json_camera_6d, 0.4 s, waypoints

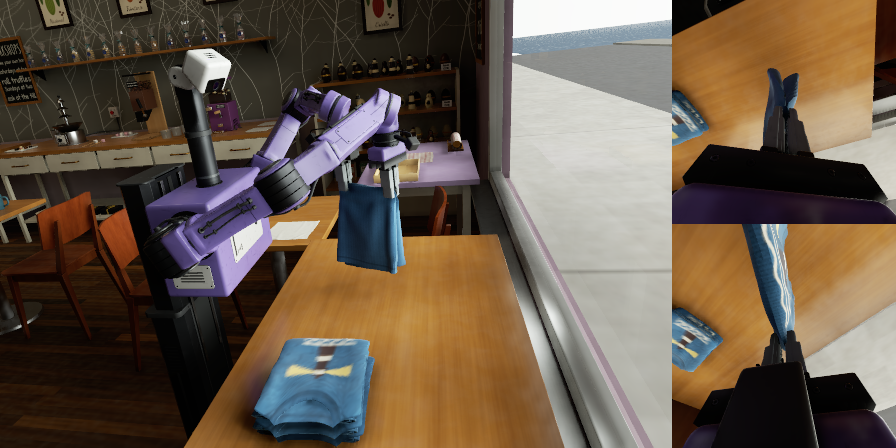R 139 -82 1150, 14 92 38, 66 -37 66, 10. L 25 -106 1250, 14 92 38, 66 -37 66, 7. Base. Camera 1444, -11 -93 -35
{"right": {"position": [0.139, -0.082, 1.150], "rotation": [-0.741, -0.155, 0.653, 0.657, -0.369, 0.657], "gripper": 0.010}, "left": {"position": [0.025, -0.106, 1.250], "rotation": [-0.742, -0.158, 0.652, 0.656, -0.371, 0.657], "gripper": 0.007}, "base": [0.000, 0.000, 0.000]}

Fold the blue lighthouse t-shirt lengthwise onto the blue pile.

{"right": {"position": [0.134, -0.081, 1.140], "rotation": [-0.677, -0.185, 0.712, 0.722, -0.353, 0.595], "gripper": 0.005}, "left": {"position": [0.030, -0.110, 1.250], "rotation": [-0.681, -0.187, 0.708, 0.719, -0.355, 0.598], "gripper": 0.006}, "base": [0.000, 0.000, 0.000]}
